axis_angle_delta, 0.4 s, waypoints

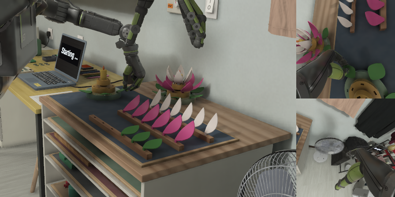R 421 -379 387, 0 -1 -100, 100 0 0, 96, tips 15 -12 123, 21 106 124, 4 106 125, -13 107 122, -28 104 102. L 383 473 56, -43 17 -89, -82 34 46, 0, tips 14 -42 123, 21 -53 125, 7 -52 125, -10 -43 56, -22 -42 51. Base. Camera 334 -1086 493, 9 95 -29, 100 -8 4

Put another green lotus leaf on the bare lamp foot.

right position: 0.1 0.0 0.0
left position: 0.1 -0.2 -1.0; rotation: -0.21 -0.97 0.14 2.1; gripper: 0.0; thumb: 0.5 -3.3 -1.9; index: -0.2 1.9 -0.9; middle: -0.3 1.9 -1.2; ring: 0.0 0.0 0.0; little: 0.1 0.0 0.0
